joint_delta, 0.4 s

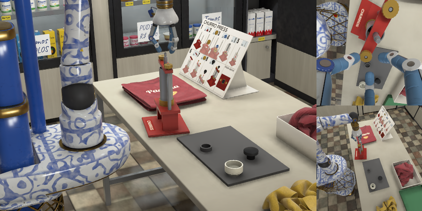R joints -78 8 -66 94 7 82 29, 426 123 330, 2 0 -100, 96 -29 2, 38, tips 0 -27 146, 23 13 147, -23 14 147. Torso joints 396. Camera -276 -1585 851, 33 87 -37, 93 -37 -4

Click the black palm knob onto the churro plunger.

R547613556410595529356499i500500500m500500500 T499
